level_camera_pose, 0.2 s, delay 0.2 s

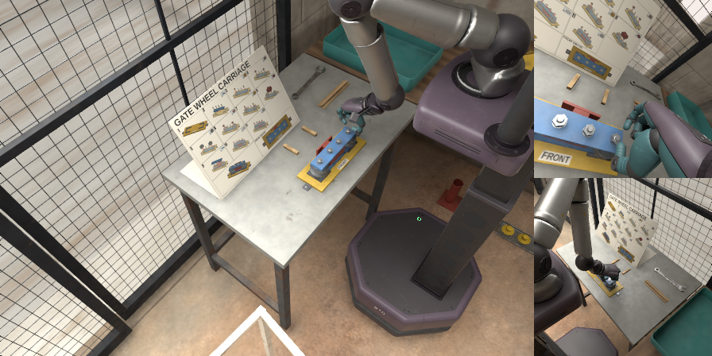R 211 996 912, 0 100 -1, -59 1 81, 13, tips 17 27 106, 17 67 108, 7 43 74, -10 40 66, -21 39 59. Base. Camera 1883, -5 81 59, 100 6 0
R553749478500600499441501581013t500500500i500500500m500500500r500500500l500500500 B500500500

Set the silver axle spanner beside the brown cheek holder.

R546750499500600500435500576015t500498500i500502500
